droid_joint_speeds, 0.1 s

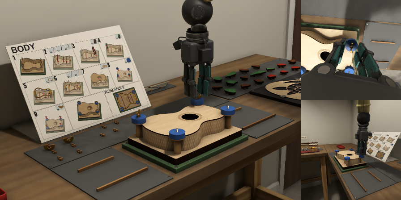R joints 145 13 8 124 -35 -26 58, 602 -215 1001, 0 1 -100, -43 -90 -1, 34. Torso joints 711. Base. Camera -67 938 1437, 56 -76 -33, -81 -58 -4

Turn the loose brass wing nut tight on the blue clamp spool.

[-0.01, 0.00, 0.02, 0.01, -0.06, 0.00, 0.07, 0.70, 0.003, 0.000, 0.000, 0.00]
